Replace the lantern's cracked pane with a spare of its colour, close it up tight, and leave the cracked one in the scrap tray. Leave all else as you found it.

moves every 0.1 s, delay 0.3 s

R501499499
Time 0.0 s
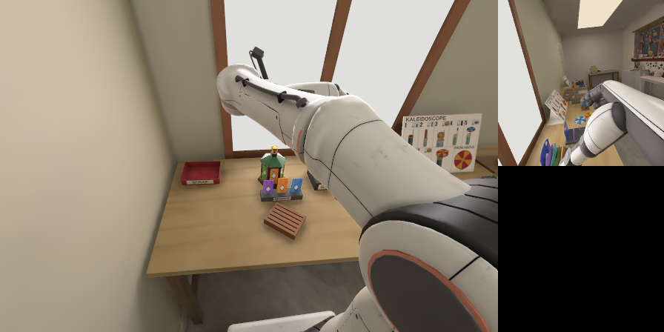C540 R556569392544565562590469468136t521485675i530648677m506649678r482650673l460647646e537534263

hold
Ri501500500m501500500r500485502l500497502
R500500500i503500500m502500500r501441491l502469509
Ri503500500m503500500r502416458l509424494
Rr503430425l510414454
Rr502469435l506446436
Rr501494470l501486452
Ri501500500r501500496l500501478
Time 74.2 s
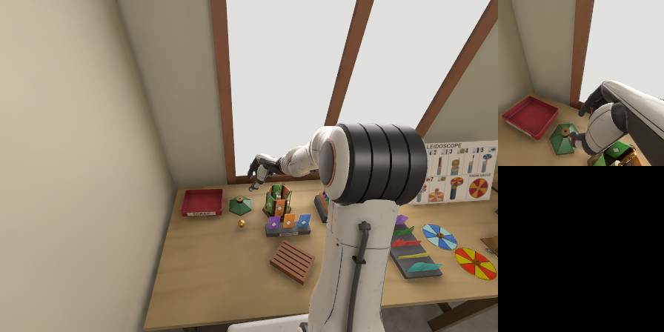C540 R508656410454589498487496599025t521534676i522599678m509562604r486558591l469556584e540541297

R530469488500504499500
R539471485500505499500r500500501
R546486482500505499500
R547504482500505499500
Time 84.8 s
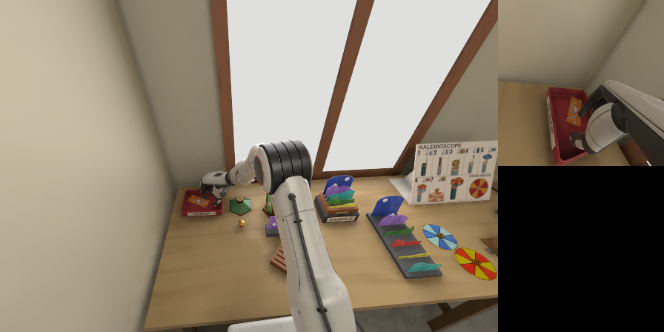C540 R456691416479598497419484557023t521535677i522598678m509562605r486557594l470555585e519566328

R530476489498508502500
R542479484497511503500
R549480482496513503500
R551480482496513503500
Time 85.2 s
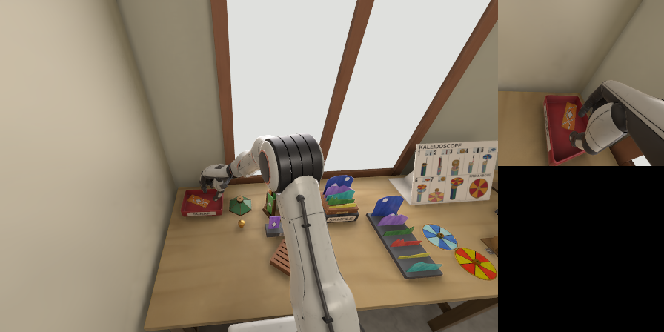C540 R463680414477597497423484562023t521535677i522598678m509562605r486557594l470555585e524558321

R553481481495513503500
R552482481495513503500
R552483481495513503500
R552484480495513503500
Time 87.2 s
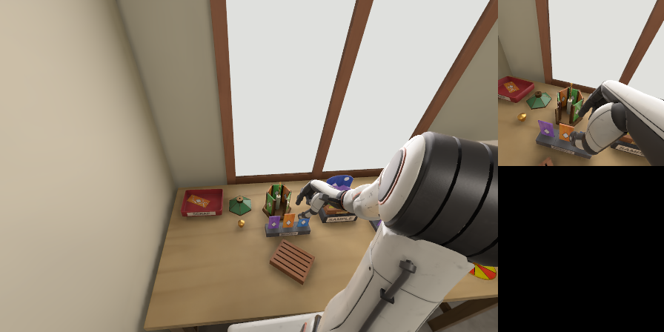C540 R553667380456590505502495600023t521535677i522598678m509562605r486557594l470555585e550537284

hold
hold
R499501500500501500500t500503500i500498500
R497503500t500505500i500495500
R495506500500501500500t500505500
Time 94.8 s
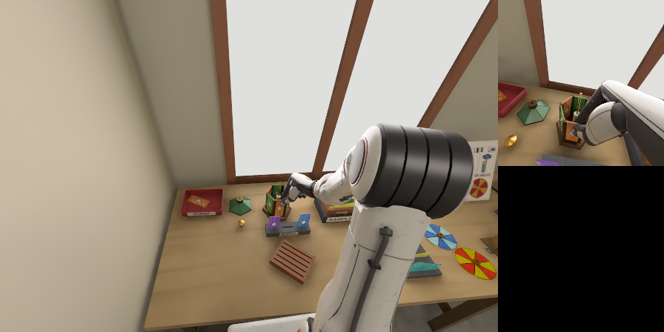C540 R540674399458590506510499599000t522549677i524570677m509564589r485561580l468559573e548542297

R510478497t500491499i497522501m500499508r500500505l501497504
R509476498t500487500i498521497m500499508r500499506l501496505
R506475499500499500500t500484500i498524497m500500507r500499504l501498507
R502468500500497501500t500484500i499518499r501496506
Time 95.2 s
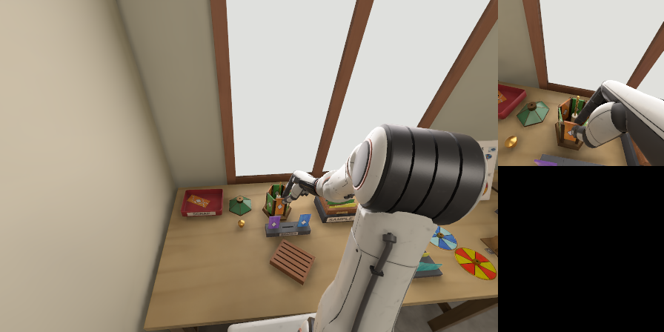C540 R543668398458590506510498599001t522547676i523574679m509564590r485560581l469558574e547539291

R495462502500495501500t500484500i500516502m500500503r500498506
R477469509500493501500t500490500i500508501m500500503r500499506l501500503
R458483516500492501500t500497500m500500503r500500503
R447498521500491501500t500502500m500499505r500500503l501500503
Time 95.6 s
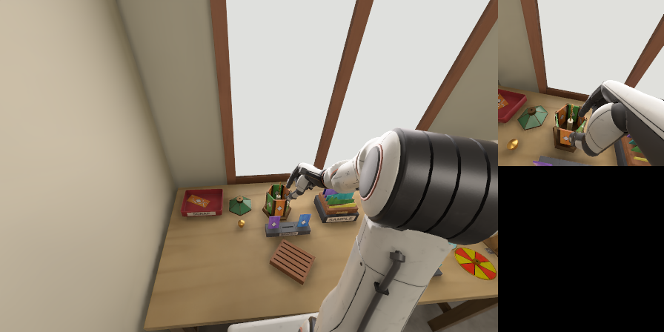C540 R544656399457590505508498600034t521528676i521603677m509563599r486558588l469555581e545537284

R448510521500492502500t500503500
R451525520500493502500m500499503
R458536517501493502500
R462542515502494502500
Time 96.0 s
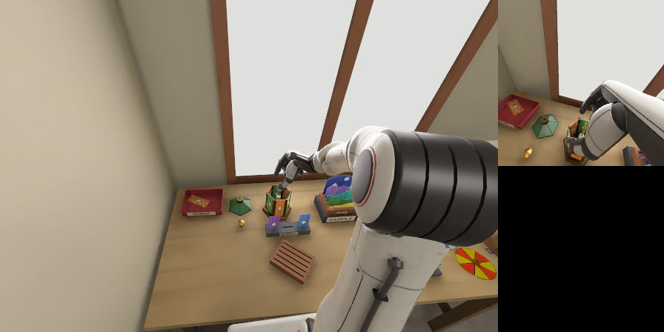C540 R524652407456590499494499600041t521523676i521608678m509562605r486557594l470555585e543539291

R465544514502494502500
R470540511502495502500
R476534509501496501500
R486525506501498501500
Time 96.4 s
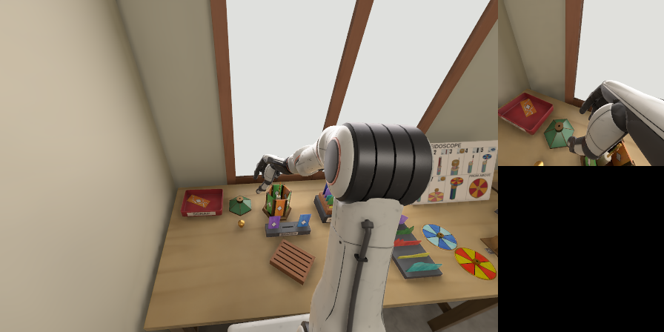C540 R507669414455589494484498599040t521524676i521609678m509562606r486558594l470555585e540547308

R494517502
R499509500
hold
R501499499501500500500
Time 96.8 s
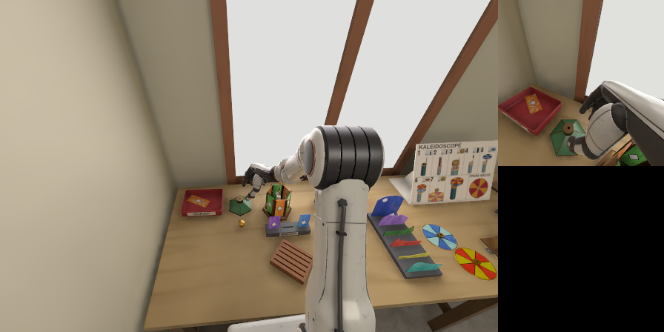C540 R500680416454588492479498598040t521524676i521609678m509562606r486558594l470555585e539553317

R501499499
hold
hold
R498503500500498500500t500505500i500496500
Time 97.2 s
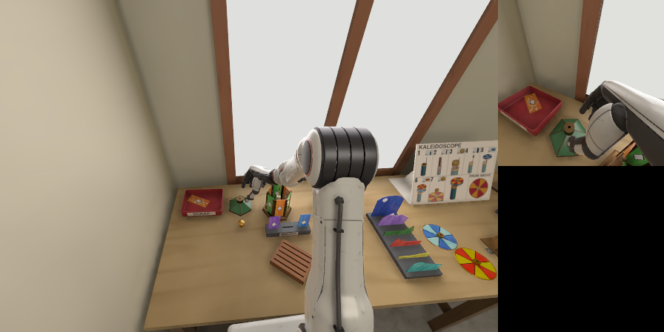C540 R499681416454588493479497598040t521524676i521609678m509562606r486558594l470555585e538553318

R496507500500496500500
R494512499500494500500t500505500i500496500
R493514499500493500500t500504500i500496500
R491516498t500504500i500496500
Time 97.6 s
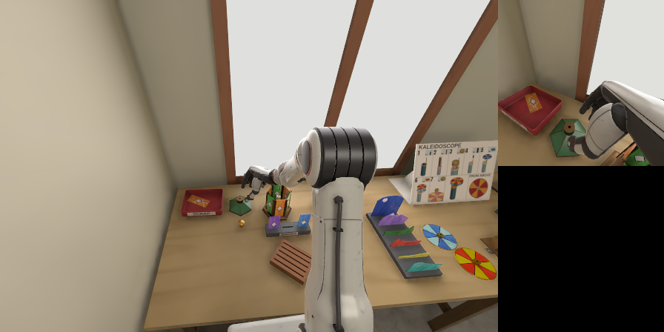C540 R498683417454588491476497597035t522528676i521606678m509562605r486558594l470555585e538555319

R491516498t500504500i500496500
R493512497501499500500t500504500i500496500
R496507498t500504500i500496500
R499503499t500504500i500496500
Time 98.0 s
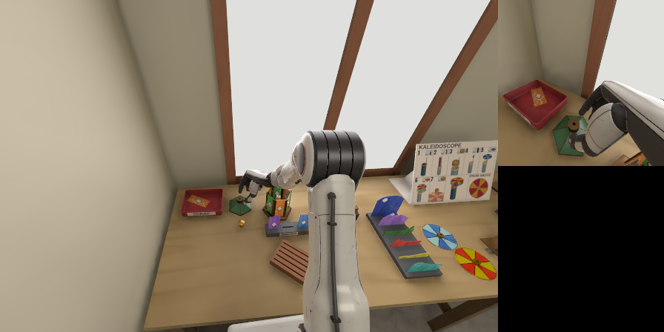C540 R494691416455588488470498595028t521533676i522601678m509562605r486558594l470555585e537559324

R500501499t500504500i500496500
Rt500504500i500496500
Rt500504500i499496500
Rt500504500i499495500
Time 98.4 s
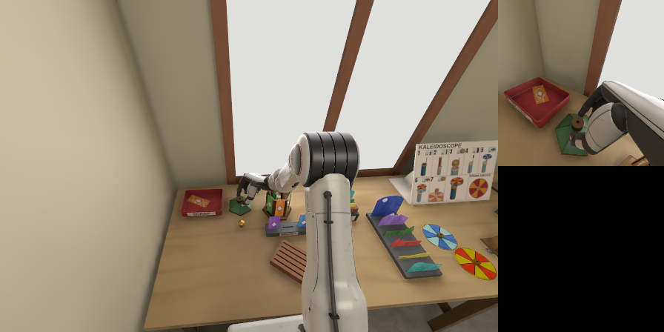C540 R494692416455588488469497595021t522537677i522597678m509562605r486558594l470555585e537561326

Rt500504500i500495500
Rt499504500i500495500
Rt499504500i500495500
Rt500503499i500496499r500500499
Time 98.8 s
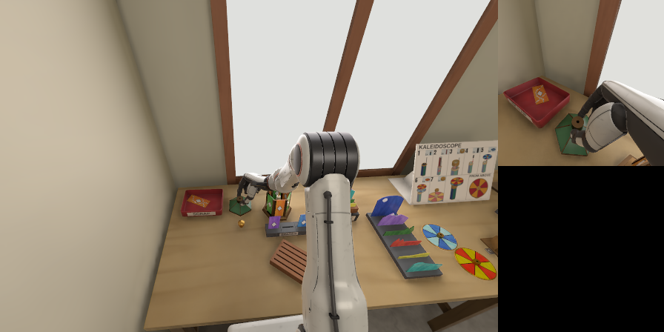C540 R494692416455588488469497595014t522541677i522592678m509562605r486558594l470555585e537561326

Rt501510497i501489497m500500496r500500496l500501497
Rt502518495i503482494m500499495l501500496
Rt502519494i503481494r500500496l501501496
Rt502520494i503480494m500500495r500500496l501501496
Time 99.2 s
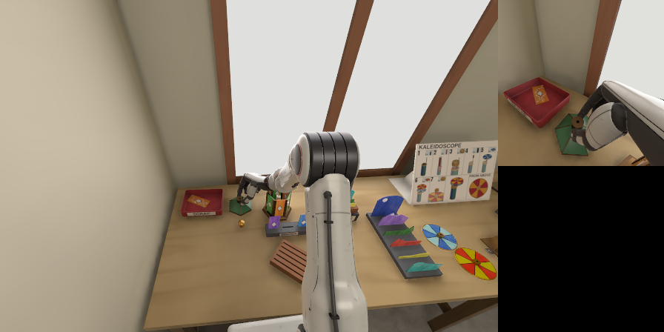C540 R494692416455588488469497595011t521543676i522590678m509562603r486558592l470556583e537561325

R501497499i503481494m500500495r500500496
R501495499r500501496l500501497
R500489500m500500496r500501496l500501497
R500482500m500500496r500501496l500501497
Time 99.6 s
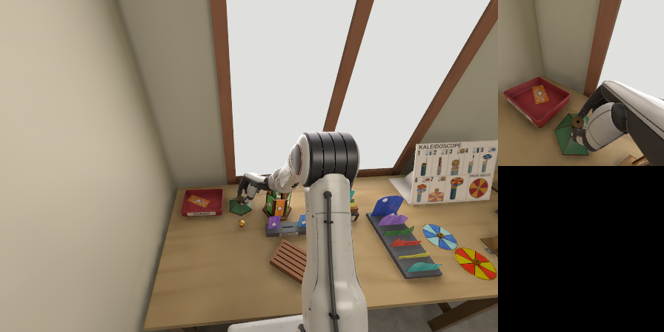C540 R494692416455588488469497595010t521544676i522589678m509562597r486558587l470557578e537560325

R501474499
R502467498t503519495m500500496r499501496l500501497
R503464498500502501500
R506462498499505501500m500501497r499502498l500501498
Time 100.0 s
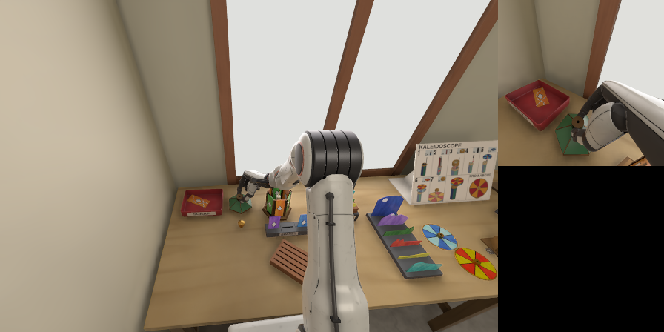C540 R494684416455589489469497595010t521544676i522589678m509562593r486559583l469558575e537557322

R512456497499508500500
R517449496500510500500m500502499r500502499
R523448494500512500500
R529449493499513500500
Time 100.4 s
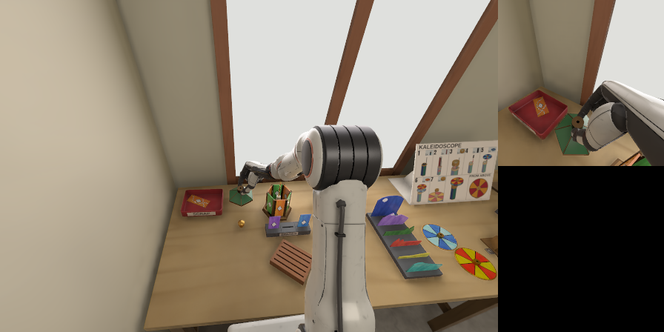C540 R497666415453588493479497598011t521544676i522589678m509563590r485560580l469559573e538548311

R536455492499513500500
R541463492499513500500
R548474491499513499500
R553484490500512499500
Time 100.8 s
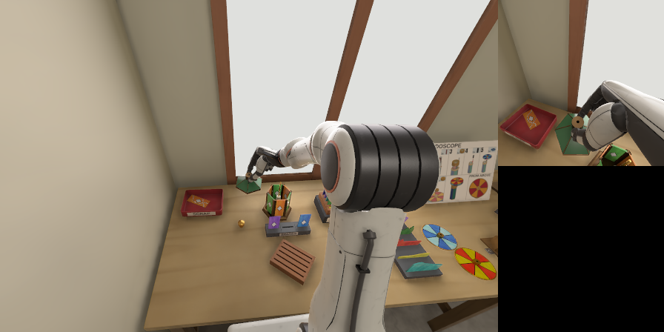C540 R508648414453588501496497600011t521544676i522589678m510564589r486561580l469559572e539539293

R549494490500511500500
R541499492499509500500
R528502495499507499500
R517503497500505499500t504519494
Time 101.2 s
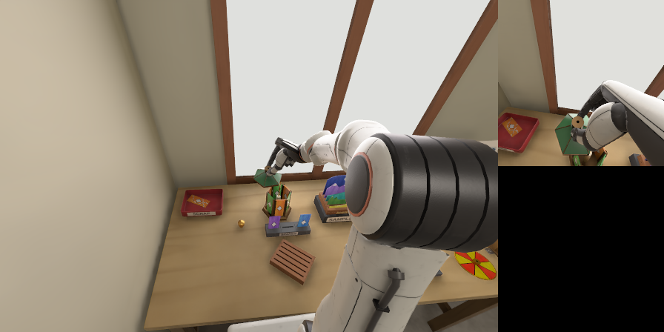C540 R531640410454588511517496599011t521544676i522589678m510564589r486561580l469559572e541536282

R508503498
hold
hold
hold
